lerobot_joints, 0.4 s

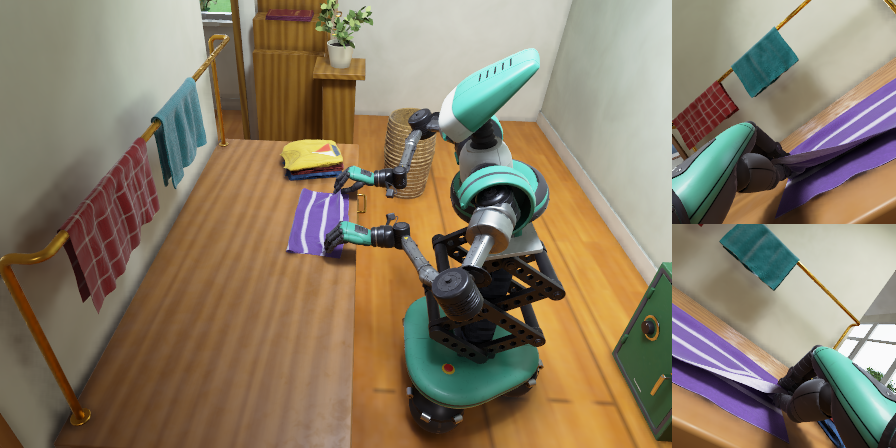R joints 71 64 -90 139 -27 -77 97, 523 -154 828, 71 -2 -70, 70 -1 72, 0, tips 16 42 124, 21 52 126, 5 48 126, -13 47 122, -28 49 109. L joints 74 66 -91 138 -25 -72 98, 529 152 827, 70 -2 -71, -71 2 -70, 0, tips 13 -49 123, 24 -52 126, 2 -48 126, -12 -47 121, -27 -49 110. Torso joints 137. Base. Camera 450 1288 1737, 4 -81 -59, -100 -7 2
{"right_j1.pos": 71.4, "right_j2.pos": 64.3, "right_j3.pos": -89.7, "right_j4.pos": 138.7, "right_j5.pos": -27.4, "right_j6.pos": -77.5, "right_j7.pos": 97.0, "right_grip.pos": 0, "right_thumb_x.pos": 15.9, "right_thumb_y.pos": 41.5, "right_thumb_z.pos": 124.1, "right_index_x.pos": 20.6, "right_index_y.pos": 51.7, "right_index_z.pos": 126.0, "right_middle_x.pos": 4.5, "right_middle_y.pos": 48.2, "right_middle_z.pos": 126.4, "right_ring_x.pos": -12.6, "right_ring_y.pos": 46.8, "right_ring_z.pos": 122.0, "right_little_x.pos": -27.9, "right_little_y.pos": 49.0, "right_little_z.pos": 109.2, "left_j1.pos": 74.2, "left_j2.pos": 66.0, "left_j3.pos": -91.1, "left_j4.pos": 138.2, "left_j5.pos": -25.4, "left_j6.pos": -72.4, "left_j7.pos": 97.6, "left_grip.pos": 0, "left_thumb_x.pos": 13.4, "left_thumb_y.pos": -49.3, "left_thumb_z.pos": 123.2, "left_index_x.pos": 23.5, "left_index_y.pos": -52.1, "left_index_z.pos": 126.3, "left_middle_x.pos": 1.8, "left_middle_y.pos": -48.1, "left_middle_z.pos": 126.2, "left_ring_x.pos": -12.5, "left_ring_y.pos": -46.6, "left_ring_z.pos": 121.2, "left_little_x.pos": -27.2, "left_little_y.pos": -49.4, "left_little_z.pos": 109.5, "t1.pos": 136.9, "forward.pos": 0.0, "left.pos": 0.0, "turn_left.pos": 0.0}

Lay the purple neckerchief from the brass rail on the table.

{"right_j1.pos": 71.0, "right_j2.pos": 64.6, "right_j3.pos": -89.9, "right_j4.pos": 139.4, "right_j5.pos": -28.0, "right_j6.pos": -77.8, "right_j7.pos": 97.1, "right_grip.pos": 0, "right_thumb_x.pos": 18.5, "right_thumb_y.pos": 70.2, "right_thumb_z.pos": 110.0, "right_index_x.pos": 19.1, "right_index_y.pos": 33.2, "right_index_z.pos": 118.3, "right_middle_x.pos": 4.9, "right_middle_y.pos": 38.8, "right_middle_z.pos": 121.2, "right_ring_x.pos": -12.6, "right_ring_y.pos": 47.2, "right_ring_z.pos": 122.0, "right_little_x.pos": -27.8, "right_little_y.pos": 49.8, "right_little_z.pos": 109.2, "left_j1.pos": 73.7, "left_j2.pos": 66.3, "left_j3.pos": -91.3, "left_j4.pos": 138.7, "left_j5.pos": -26.0, "left_j6.pos": -72.7, "left_j7.pos": 97.7, "left_grip.pos": 0, "left_thumb_x.pos": 18.4, "left_thumb_y.pos": -74.6, "left_thumb_z.pos": 110.1, "left_index_x.pos": 19.1, "left_index_y.pos": -31.6, "left_index_z.pos": 116.7, "left_middle_x.pos": 4.7, "left_middle_y.pos": -38.1, "left_middle_z.pos": 120.3, "left_ring_x.pos": -12.4, "left_ring_y.pos": -46.5, "left_ring_z.pos": 121.1, "left_little_x.pos": -27.2, "left_little_y.pos": -49.3, "left_little_z.pos": 109.5, "t1.pos": 136.9, "forward.pos": 0.0, "left.pos": 0.1, "turn_left.pos": 0.0}
